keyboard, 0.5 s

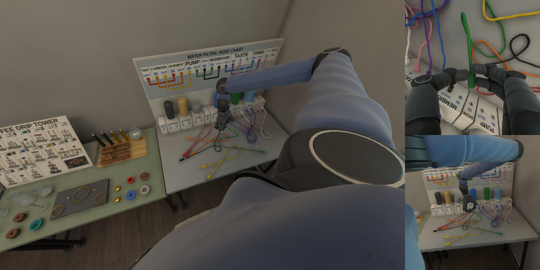R 156 778 692, 15 97 18, -71 23 -67, 6, tips 0 -18 159, 15 6 160, -15 16 160. Base. Head -34 52. Camera 903, 0 79 62, 100 0 0

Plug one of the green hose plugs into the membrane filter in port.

> a41 f56 w76 i2 e26 l3 x6
